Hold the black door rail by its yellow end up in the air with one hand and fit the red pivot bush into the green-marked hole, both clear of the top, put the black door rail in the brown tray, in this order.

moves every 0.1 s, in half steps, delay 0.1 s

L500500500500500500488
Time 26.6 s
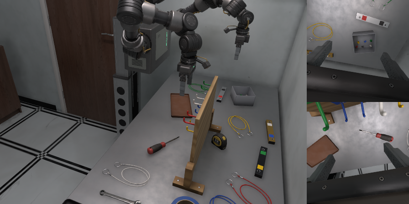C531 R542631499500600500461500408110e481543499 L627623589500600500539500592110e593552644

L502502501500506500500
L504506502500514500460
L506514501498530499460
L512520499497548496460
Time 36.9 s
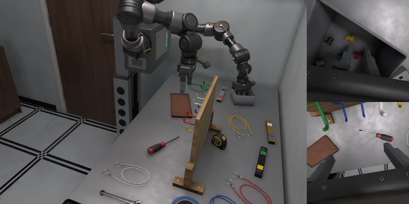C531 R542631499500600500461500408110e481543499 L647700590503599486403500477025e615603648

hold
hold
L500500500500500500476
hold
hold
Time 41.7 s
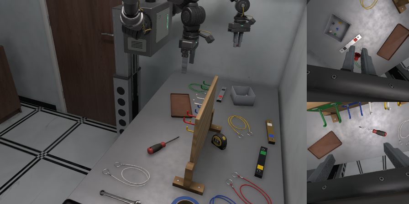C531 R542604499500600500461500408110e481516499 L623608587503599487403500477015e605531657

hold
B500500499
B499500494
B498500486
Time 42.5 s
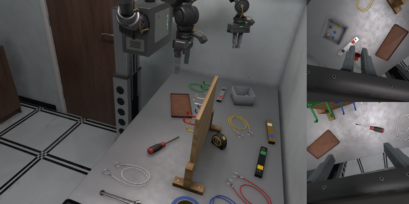C531 R532604497500600500456500410110e471516500 L619608580502599486401499483015e605531650

B492500444
L498500499 B490500438
B489501430
R496498503 B489501425
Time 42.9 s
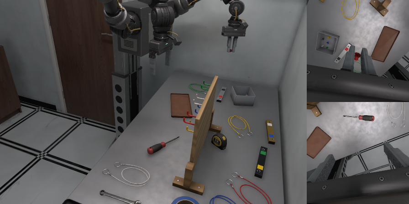C531 R503604493500600500440500420110e440516509 L603608559500599487400500501015e601531628

B489501421
B488501419
L500500500 B487501414
B487501414
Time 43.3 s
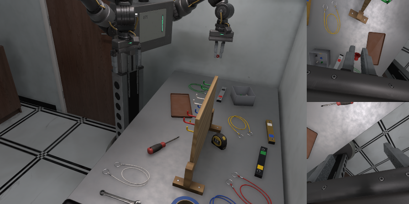C531 R466604496500600500424500435110e407516526 L578608537497599487403500524015e591531605

L499498502 B487501411
B487501411
R499500502 B487501412
B487501414
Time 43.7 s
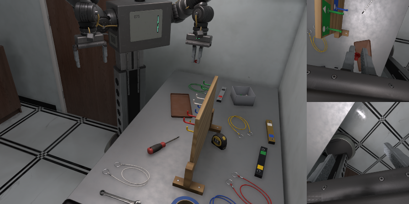C531 R427604509500600500410500456110e377516552 L546608521494599488412500547015e575531583

L501500503499500502500 B488501417
B489501422
L504498502 B489501426
B489501430
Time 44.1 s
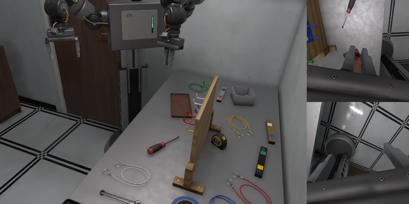C531 R394604529500600500402500478110e357516582 L513608513491599490425500566015e558531567

B490501436
B492501444
R503498499 B493501451
L505502498 B494501458
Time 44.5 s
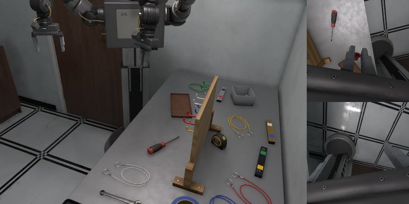C531 R375604547500600500400500494110e348516601 L490608513489599491437500577015e545531560

B495500467
R504500497 B496500476
B498500484
R504500497 L504500500 B500500492
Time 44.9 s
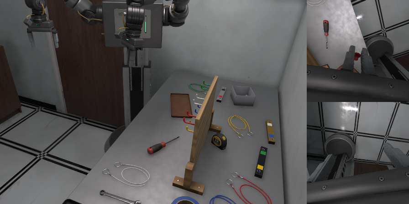C531 R365604560500600500400500504110e343516618 L475608514488599492445500584015e534531555

B506500495
B518500494
B533500488
B546500483
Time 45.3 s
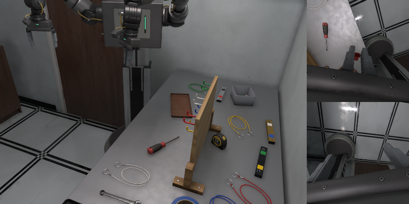C531 R364604560500600500400500506110e343516616 L474607513488599492446500584015e534531552

B555499478
R495504493 L494504490 B562499476
B565499475
L498498504 B564499477
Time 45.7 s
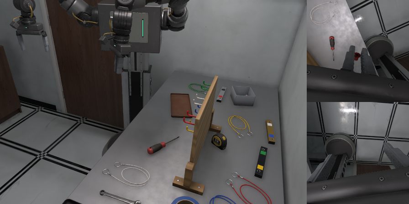C531 R355604541500600500401500512110e338516597 L462608487488599494452500588015e523531520

B559499477
B550499481
R502498501 L503498504 B540499485
R502498505 B527500490
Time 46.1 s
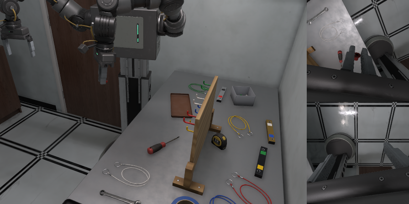C531 R348604527500600500402500517110e334516587 L452609467487599494457500590015e516531501

hold
B502500503
B500500510
B501500517
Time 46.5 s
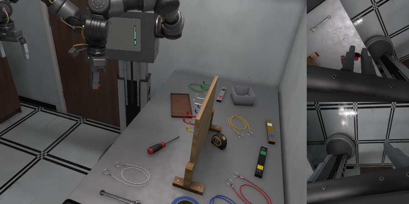C531 R345604522500600500402500519110e332516581 L448608461487599494458500591015e513531493

B501500522
R501504489 B502500527
L503502495 B503500533
R502498501 L504498502500498500500 B503500539
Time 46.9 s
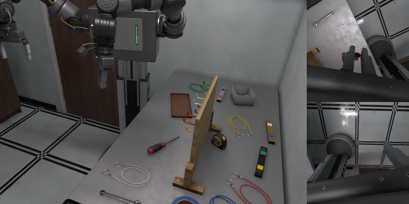C531 R350604515500600500401500514110e334516574 L456608459488599494453500588015e519531495

R504496502 B503500543
B503500548
B504500554
B504500560
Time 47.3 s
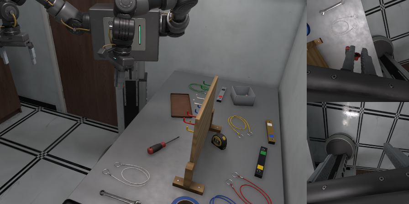C531 R361604501500600500400500502110e338516557 L473608458489599492443500582015e531531500

B505500563
L504500500 B505500566
B506500571
B506500575
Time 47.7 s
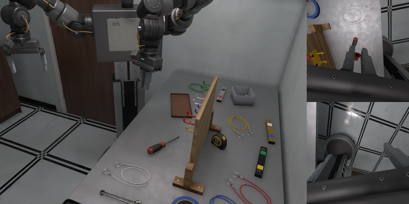C531 R384604478500600500402500482110e352516525 L502608459490599490427500568015e553531515

R503500499 B506500578
R503500499 B506500582
B506501584
B506501586
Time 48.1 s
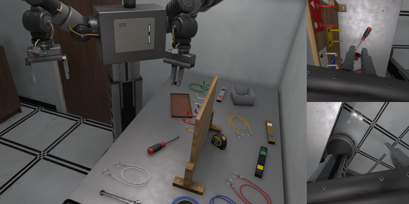C531 R414604459500600500408500460110e372516498 L533608468493599488414500550015e570531533

B507501589
L501498503 B507501590
B507501591
B507501592
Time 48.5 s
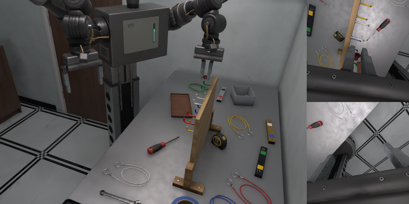C531 R446604449500600500419500441110e394516480 L561608483496599487405500530015e581531552

B507501592
B507501591
B507501590
B507501591
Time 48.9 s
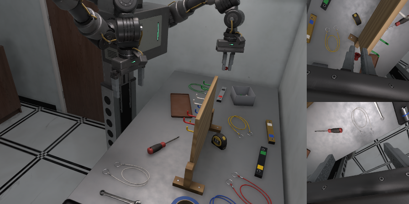C531 R492604445500600500440500420110e437516459 L592608511499599486400500502015e592531587

B506501589
B506501587
B506501584
B507501581
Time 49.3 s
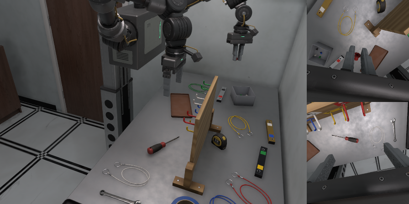C531 R526604452500600500459500409110e465516453 L609608538503599486402500479015e592531609

B506501580
B506501575
B505501572
B505501567
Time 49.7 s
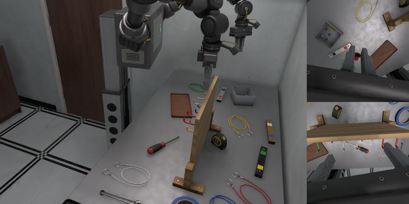C531 R558604466500600500481500402110e499516453 L620608569506599487409500458015e588531634

B504501563
B504501559
R498500499 L499500497 B504501555
R498500499 B504501549
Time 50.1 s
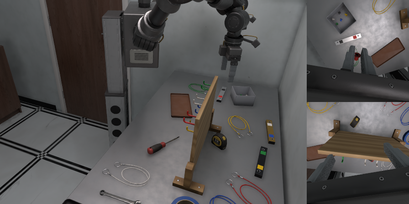C531 R582604483500600500499500400110e525516459 L623608595508599489419500442015e580531653

B503501544
B503501539
B502501534
R496498498 L498498499 B502501528
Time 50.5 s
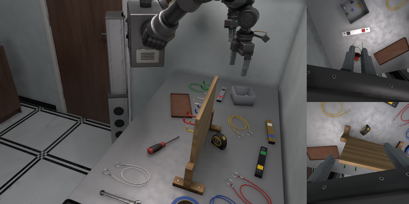C531 R597604499500600500513500401110e546516468 L622608616509599490428500431015e571531668

B501501522
B501501515
R499500497 L500500496 B500501509
hold
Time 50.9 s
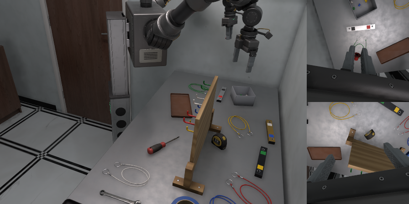C531 R603604505500600500519500402110e552516471 L621608624510599490432500427015e567531672

hold
hold
L499500502
hold
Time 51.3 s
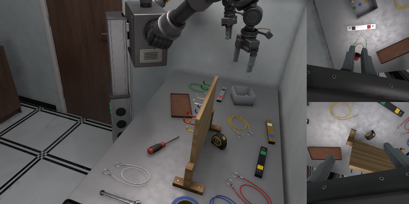C531 R603604505500600500519500402110e552516471 L621608623510599491432500427015e567531671

hold
hold
B500500500
hold
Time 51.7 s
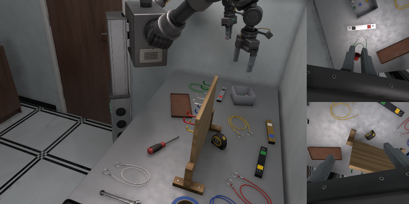C531 R603604505500600500519500402110e552516471 L621608624510599490432500426015e567531672

R501498494
R504496484501502498500
R506494472503504495500
R508494459504506493500e472506476
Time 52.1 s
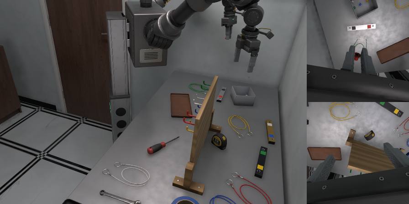C531 R604603503501600501518500402110e551517469 L621608624510599490432500426015e567531672

R508494447504506493500e468508472
R507494436506508492500e461512466
R507496427507508490500e454520458
R506500417508508489500e449526455
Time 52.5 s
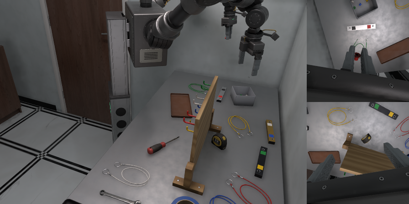C531 R605602492506600504514503401110e546518464 L621608624510599490432500426015e567531672

R500508410507508488500e448532452
R495516402508510489500e448540450
R492526400509508491500e448550448
R488538399509506491500e451560447
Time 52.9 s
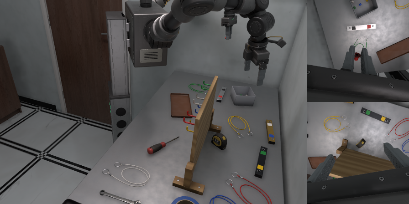C531 R605604474514598510508509401110e535525455 L621608624510599490432500426015e567531672

R485552404509504491500e455568449
R482566411511504492500e458576451
R480580419510500494500e467584455
R480594431509496496500e478590461
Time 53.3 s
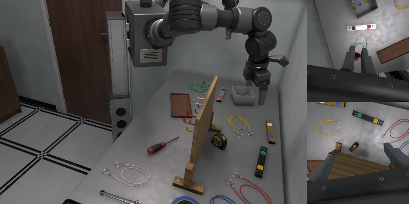C531 R601615456520596517507516402110e526538445 L621608624510599490432500427015e567531672

R483606446508492498500e488594467
R488610462508488498500e501596473
R494614477507482499500e513592480
R499616493504478500500e527592487
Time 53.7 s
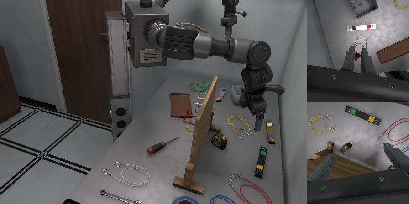C531 R598639445521594526516523404110e524561437 L621608624510599490432500426015e567531672

R506614506502474501500e539584496
R513606514500472500500e546576502
R517598518497468501500e554568508
R525584522496466500500
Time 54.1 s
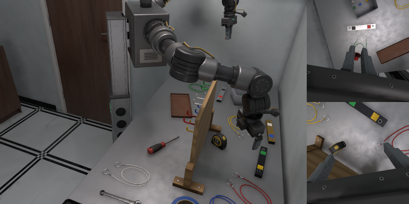C531 R601660447515594531534525409110e532577437 L621608624510599490432500426015e567531672

R526576523492462502500
R528560519488462501500e564540520
R535546516487460500500e567522524
R536532508485462499500e566502526
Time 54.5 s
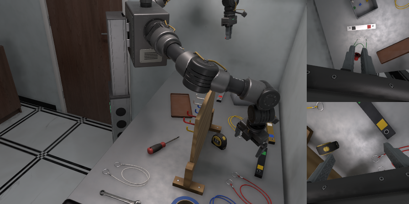C531 R606674451506596528556520420110e545585441 L621608624510599490432500426015e567531672

R540520501482462500500e568498529
R540508494480464499500e559488529
R537502490480468499500e551486527
R535494485480472499500e546484524
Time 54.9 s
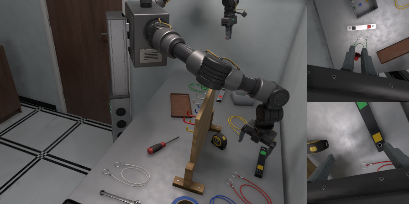C531 R614676450501599517575511434110e557584446 L621608624510599490432500426015e567531672

R534488482482474500500e543486525
R531482480483478498500e534482518
R527480483485480499500e529478518
R521482482487484500500
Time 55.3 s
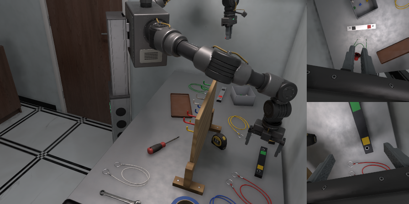C531 R620674447500600507584504445110e563581450 L621608624510599490432500426015e567531672

R516484486489488499500
R513486489492492498500
R507492495496494500500
hold
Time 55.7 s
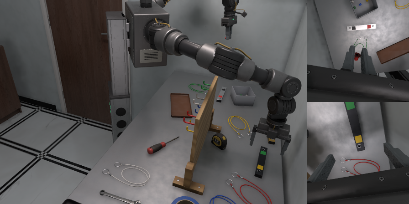C531 R623671444500600500588500453110e567579452 L621608624510599490432500426015e567531672

hold
hold
R498514499500502500460
R496530498500502500460
R496554498500500500460
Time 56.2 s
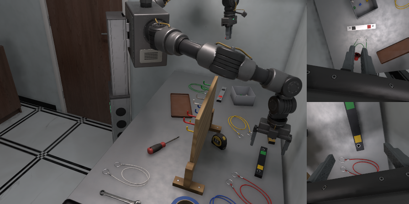C531 R623672444500600500588500452108e568580453 L621608624510599490432500426015e567531672

R499568497500500500460
R498576499
R498572499
R498554499
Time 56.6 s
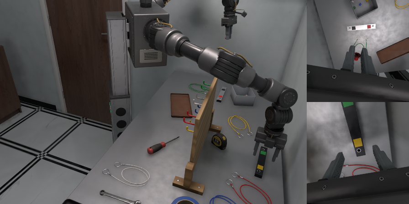C531 R623684443499600500588500452060e570585455 L621608624510599490432500426015e567531672

R500532500
R500514500
hold
hold
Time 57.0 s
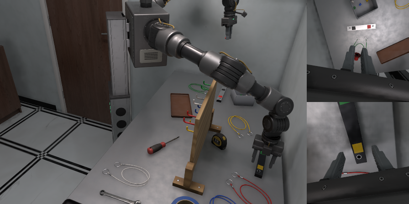C531 R623692443500600500588500452060e572590456 L621608624510599490432500426015e567531672

hold
R500504500500500500489
R500510500500500500485
R500518500
R500524500
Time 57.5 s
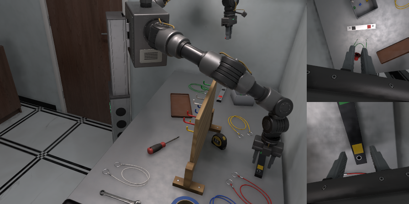C531 R623693443500600500588500452045e572590457 L621608624510599490432500426015e567531672

R499528502
R497530501e510512510
R498524499
R500514500
